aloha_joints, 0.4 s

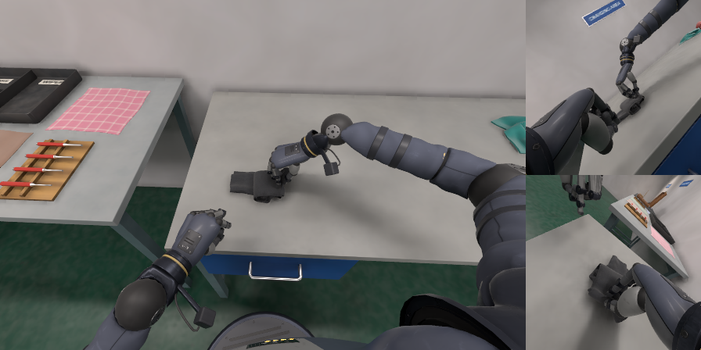R joints 54 51 -68 99 94 -53 -41, 505 -148 838, 2 8 -100, 25 96 9, 3, tips 15 33 125, 20 50 125, 4 52 126, -13 48 122, -28 49 109. L joints -16 26 -31 137 8 -32 5, 374 19 877, 49 -41 -77, -59 49 -64, 0, tips 21 -44 80, 18 -48 125, 6 -43 75, -10 -40 66, -22 -38 60. Torso joints 671. Base. Head -12 52. Camera 124 -15 1376, 60 -13 -79, -21 -98 0
[-0.288, 0.454, -0.544, 2.397, 0.140, -0.557, 0.088, 0.00, 0.021, -0.044, 0.080, 0.018, -0.048, 0.125, 0.006, -0.043, 0.075, -0.010, -0.040, 0.066, -0.022, -0.038, 0.060, 0.944, 0.891, -1.178, 1.723, 1.638, -0.918, -0.720, 0.03, 0.015, 0.033, 0.125, 0.020, 0.050, 0.125, 0.004, 0.052, 0.126, -0.013, 0.048, 0.122, -0.028, 0.049, 0.109, 0.671, 0.000, 0.000, 0.000, -0.209, 0.907]

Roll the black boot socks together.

[-0.288, 0.454, -0.544, 2.397, 0.139, -0.557, 0.088, 0.00, 0.021, -0.045, 0.080, 0.017, -0.048, 0.124, 0.006, -0.043, 0.074, -0.010, -0.040, 0.066, -0.023, -0.038, 0.060, 1.001, 0.951, -1.181, 1.765, 1.619, -1.032, -0.672, 0.00, 0.017, 0.053, 0.118, 0.020, 0.040, 0.121, 0.005, 0.046, 0.123, -0.013, 0.047, 0.122, -0.028, 0.049, 0.109, 0.671, 0.000, 0.000, 0.001, -0.207, 0.906]
